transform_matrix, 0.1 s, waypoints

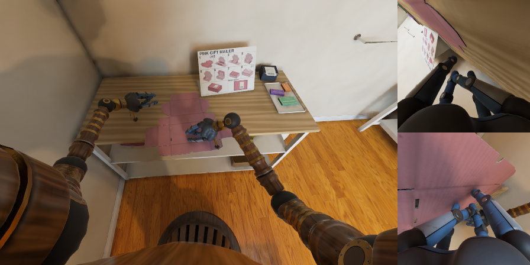R 627 120 822, 7 72 -69, 2 69 72, 0, tips 0 26 162, 32 7 189, -1 35 190, -33 4 190. L 844 443 861, 68 -61 -41, -31 27 -91, 0, tips 0 -26 162, 32 -5 190, -1 -35 190, -32 -4 190. Base. Head 8 55. Camera 108 13 1608, 57 8 -82, 14 -99 0
right matrix: -0.997 0.020 0.074 0.627 0.067 0.695 0.716 0.120 -0.037 0.719 -0.694 0.822; gripper: 0.000; thumb: 0.000 0.026 0.162; index: 0.032 0.007 0.189; middle: -0.001 0.035 0.190; ring: -0.033 0.004 0.190
left matrix: -0.670 -0.305 0.677 0.844 -0.743 0.273 -0.612 0.443 0.002 -0.912 -0.409 0.861; gripper: 0.000; thumb: 0.000 -0.026 0.162; index: 0.032 -0.005 0.190; middle: -0.001 -0.035 0.190; ring: -0.032 -0.004 0.190
base: 0.000 0.000 0.000
head: 0.140 0.958

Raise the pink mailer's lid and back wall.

right matrix: -0.958 -0.159 0.240 0.621 0.084 0.643 0.762 0.118 -0.275 0.750 -0.602 0.818; thumb: 0.000 0.027 0.161; index: 0.032 0.004 0.190; middle: -0.001 0.032 0.190; ring: -0.032 0.003 0.190
left matrix: -0.669 -0.306 0.677 0.844 -0.743 0.273 -0.611 0.443 0.002 -0.912 -0.410 0.861; thumb: 0.000 -0.027 0.161; index: 0.033 -0.004 0.190; middle: -0.001 -0.033 0.190; ring: -0.031 -0.004 0.189
head: 0.143 0.959
